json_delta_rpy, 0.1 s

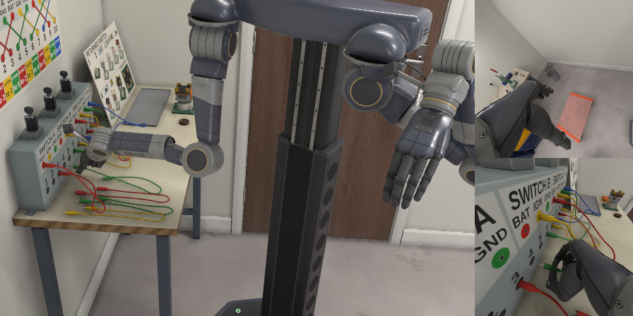R 234 -607 36, 28 -44 -86, -84 -54 0, 1, tips 18 34 106, 19 56 108, 6 45 63, -10 43 56, -22 42 51. L 266 366 406, 0 0 -100, -100 0 0, 96, tips 15 12 123, 21 -106 124, 4 -106 125, -13 -107 122, -28 -104 102. Base. Camera 1074 550 885, -72 -48 -50, -58 81 5

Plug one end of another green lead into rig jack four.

{"right": {"grip": 0.00, "thumb": {"thumb_x": 0.0, "thumb_y": -2.0, "thumb_z": 0.9}, "index": {"index_x": 0.0, "index_y": 0.9, "index_z": 0.9}}, "left": {"position": {"x": -0.2, "y": 0.4, "z": -0.1}}}
